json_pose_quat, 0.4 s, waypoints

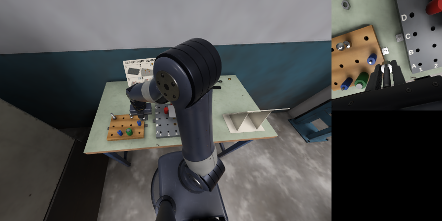R 371 251 112, 0 0 -100, 0 -100 0, 23. Base. Head -5 55. Camera 13 149 695, 57 -5 -82, -8 -100 0
{"arm": {"position": [0.371, 0.251, 0.112], "rotation": [0.000, 1.000, -0.002, 0.000], "gripper": 0.023}, "base": [0.000, 0.000, 0.000], "head": [-0.084, 0.960]}

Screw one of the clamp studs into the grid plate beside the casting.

{"arm": {"position": [0.365, 0.102, 0.097], "rotation": [0.003, 1.000, -0.002, 0.000], "gripper": 0.000}}
